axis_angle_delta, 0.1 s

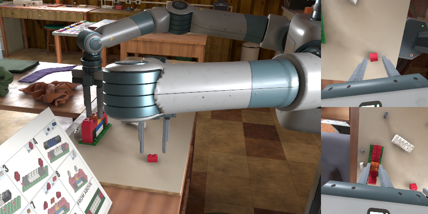R 732 47 92, 0 -1 -100, -100 -6 0, 31. L 486 145 56, 0 0 -100, -95 -32 0, 58. Base. Camera 254 974 580, 23 -89 -41, -96 -26 3

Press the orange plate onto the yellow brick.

right position: 0.0 -0.3 -0.2; rotation: 0.99 0.07 -0.12 0.1; gripper: 2.1
left position: 0.0 0.0 0.0
base: 0.0 0.0 0.0
